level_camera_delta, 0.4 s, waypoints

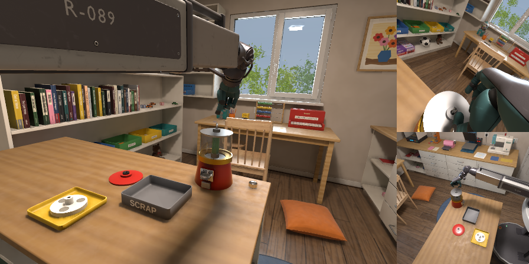R 75 110 739, -21 98 4, 17 0 99, 21, tips 16 20 105, 17 76 105, 6 37 87, -9 31 79, -19 32 71. Base. Camera 380, 1 24 97, 100 -4 0

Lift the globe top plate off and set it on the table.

R502560502500500500499t500501499i500498500m500500500r500500499l500500500 B500500500
